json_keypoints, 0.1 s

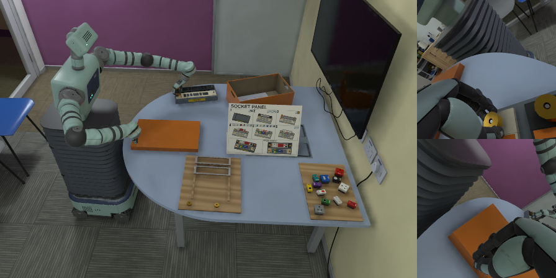R 379 -220 132, 0 0 -100, -17 99 0, 0, tips 13 35 104, 20 41 105, 5 41 105. L 529 355 60, 1 -1 -100, 73 69 0, 16, tips 13 -24 104, 20 -53 106, 4 -53 105. Base. Camera 874 -1530 1419, -5 73 -68, 100 8 2
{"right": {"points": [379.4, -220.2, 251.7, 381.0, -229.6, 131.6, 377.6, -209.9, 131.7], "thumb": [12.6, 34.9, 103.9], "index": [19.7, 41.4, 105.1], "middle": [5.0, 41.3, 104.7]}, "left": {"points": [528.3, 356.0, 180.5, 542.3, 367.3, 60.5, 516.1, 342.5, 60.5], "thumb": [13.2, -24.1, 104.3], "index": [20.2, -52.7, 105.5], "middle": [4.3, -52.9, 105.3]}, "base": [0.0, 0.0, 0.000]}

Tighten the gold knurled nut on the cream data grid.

{"right": {"points": [379.2, -220.6, 251.6, 380.8, -229.9, 131.6, 377.4, -210.2, 131.7], "thumb": [12.8, 38.0, 102.8], "index": [19.1, 39.3, 104.3], "middle": [5.6, 39.9, 103.9]}, "left": {"points": [529.1, 355.1, 180.7, 539.3, 358.4, 60.7, 519.2, 351.2, 60.7], "thumb": [13.2, -41.1, 98.3], "index": [18.4, -42.8, 102.3], "middle": [4.5, -43.6, 101.4]}}
